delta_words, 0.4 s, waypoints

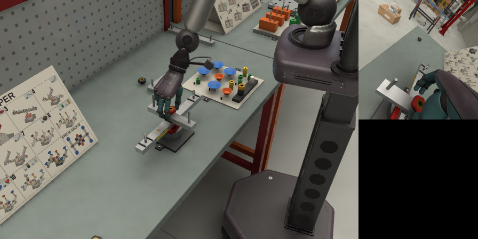R -29 785 952, 1 100 0, -58 1 -81, 41, tips 15 19 124, 24 75 126, 6 75 125, -10 40 66, -21 39 60. Base. Camera 909, 0 65 76, 100 0 0

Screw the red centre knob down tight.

R left 3 up 1 away 7 ccw 62 close 1t500500500i500500500m500500500r500500500l500500500 B500500500
